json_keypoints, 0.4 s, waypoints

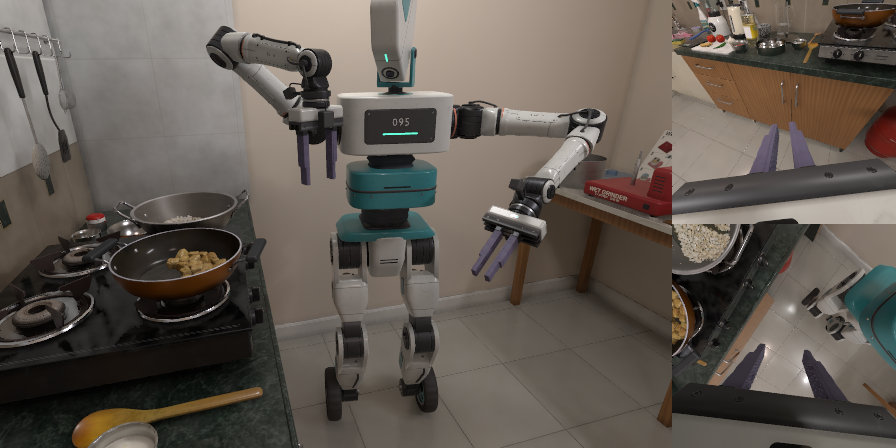R 309 -242 302, 0 0 -100, -60 80 0, 70. L 506 110 119, 47 -67 -57, -79 -61 6, 20. Base. Camera 1258 -285 545, -93 8 -36, 9 100 -2
{"right": {"points": [308.4, -242.2, 422.1, 335.5, -277.6, 302.0, 281.9, -205.9, 302.1]}, "left": {"points": [449.8, 191.1, 187.9, 490.2, 98.2, 120.5, 521.9, 122.5, 118.0]}, "base": [0.0, 0.0, 0.000]}

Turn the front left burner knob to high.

{"right": {"points": [308.8, -242.3, 422.0, 335.7, -277.6, 301.9, 282.1, -205.9, 302.1]}, "left": {"points": [468.0, 144.9, 155.2, 512.0, 42.3, 106.9, 544.8, 65.2, 104.7]}}
